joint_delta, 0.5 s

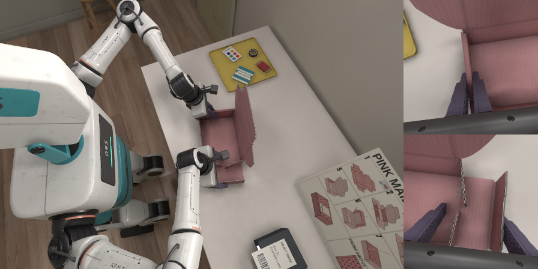R joints 117 26 -117 114 -98 66 97, 484 -88 19, 41 0 -91, -11 -99 -5, 97. L joints 111 40 -110 115 -101 70 71, 505 147 32, 41 -3 -91, -10 -100 -1, 9. Torso joints 215. Base. Camera 401 -265 863, 4 38 -93, 98 -20 -4

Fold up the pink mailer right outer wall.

R506592556529519428479497 L492494496497498492500497 B500500500
